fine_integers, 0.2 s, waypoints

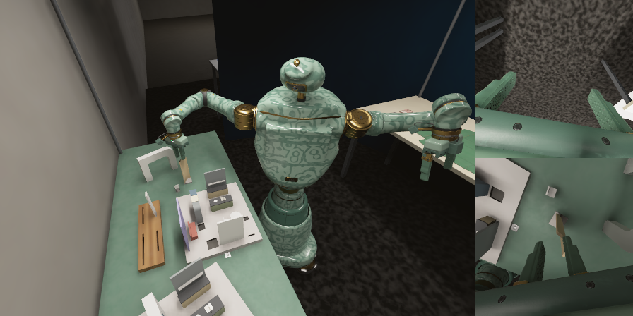R 165 -565 196, 1 1 -100, -31 -95 -1, 28. L 312 453 367, 20 16 -97, -60 80 0, 110. Base. Camera 1015 -50 908, -76 -19 -62, -21 98 -5
16525,-56506,19616,-30924,4958,-117,2815,31247,45268,36719,-9146,27460,1246,11000,0,0,0

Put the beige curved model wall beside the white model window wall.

14825,-57567,19287,-30985,4775,-45,2815,31341,45273,36700,-9146,27465,1255,11000,4,2,0
